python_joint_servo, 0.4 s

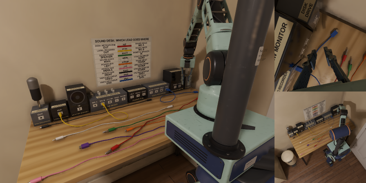R joints 37 43 3 86 -6 41 19, 521 -363 97, 11 -13 -98, -77 -64 0, 29. Torso joints 315. Base. Camera -237 444 437, 82 -43 -36, -47 -88 -2
arm.servo_j([0.652, 0.756, 0.050, 1.503, -0.113, 0.717, 0.339])
arm.gripper.move(0.029)
torso.move(0.315)
base.move(0.000, 0.000, 0.000)

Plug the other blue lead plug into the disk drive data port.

arm.servo_j([0.619, 0.837, -0.051, 1.356, -0.063, 0.799, 0.565])
